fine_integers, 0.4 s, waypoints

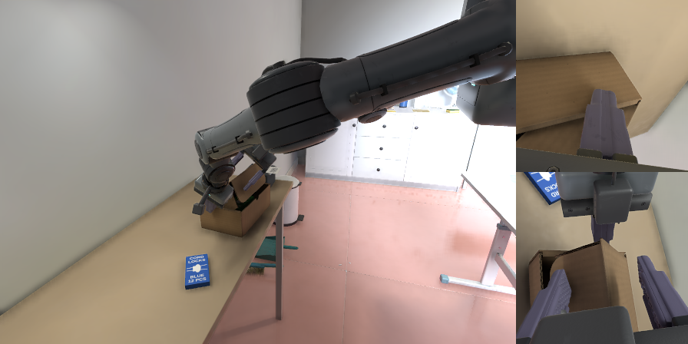R 614 79 168, 45 64 -62, 78 6 63, 68. L 667 148 94, 44 -38 -81, 89 7 45, 0. Base. Camera 203 738 478, 43 -83 -35, -89 -45 -2
61365,7902,16834,-16611,-22799,-13625,6801,66662,14765,9386,18082,17602,644,0,0,0,0

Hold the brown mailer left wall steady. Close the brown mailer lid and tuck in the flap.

61717,7827,15416,-16900,-22401,-12591,5399,66417,14913,8283,18236,17761,760,0,0,1,-2
